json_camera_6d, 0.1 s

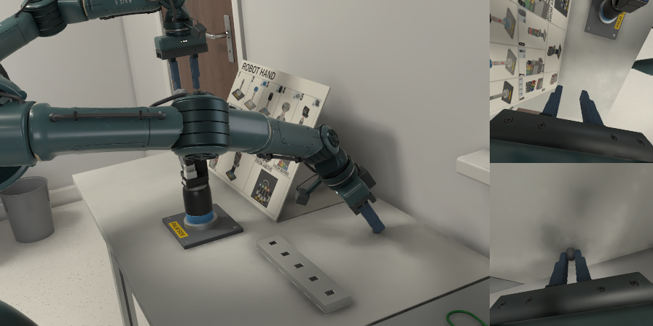R 254 117 1156, 58 73 37, -18 -33 93, 14. L -136 -183 1395, 10 93 36, -90 24 -35, 34. Base. Camera 567, -10 -93 -36
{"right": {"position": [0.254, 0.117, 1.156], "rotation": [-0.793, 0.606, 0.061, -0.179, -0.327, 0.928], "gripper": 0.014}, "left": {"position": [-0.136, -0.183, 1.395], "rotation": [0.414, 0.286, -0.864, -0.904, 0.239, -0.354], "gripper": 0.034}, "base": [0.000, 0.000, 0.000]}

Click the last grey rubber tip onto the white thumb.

{"right": {"position": [0.252, 0.095, 1.148], "rotation": [-0.793, 0.606, 0.061, -0.178, -0.328, 0.928], "gripper": 0.010}, "left": {"position": [-0.136, -0.183, 1.395], "rotation": [0.414, 0.286, -0.864, -0.904, 0.239, -0.354], "gripper": 0.034}, "base": [0.000, 0.000, 0.000]}
